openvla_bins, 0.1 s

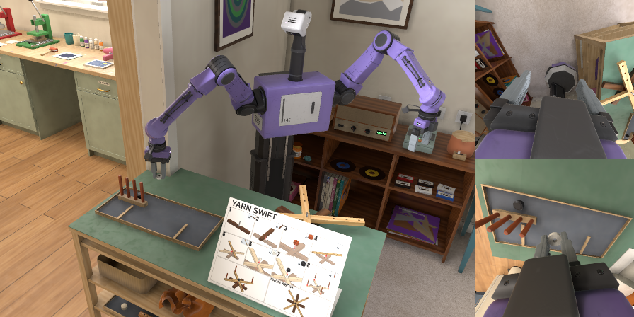R -322 67 1677, -4 87 49, 100 6 -2, 26. L 755 -58 1701, -3 87 49, -78 29 -56, 94. Base. Camera 1075, 3 -87 -50

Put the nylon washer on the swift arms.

147 133 119 128 117 121 44 128 128 128 128 128 128 255 128 128 128
